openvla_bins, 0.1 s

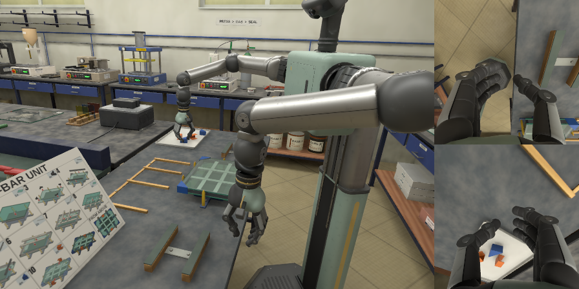R -177 -38 1473, -2 93 36, -90 14 -41, 21, tips 0 -20 145, 23 19 146, 0 19 146, -23 19 146. L 70 231 703, -2 94 35, -94 -14 31, 22, tips 0 21 145, 23 -19 147, 0 -19 146, -23 -18 146. Base. Camera 1456, 3 -93 -36

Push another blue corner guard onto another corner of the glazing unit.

127 123 146 127 158 140 43 128 128 128 128 128 128 128 128 128 128 128 128 128 128 128 128 128 128 43 128 128 128 128 128 128 128 128 128 128 128 128 128 128 128
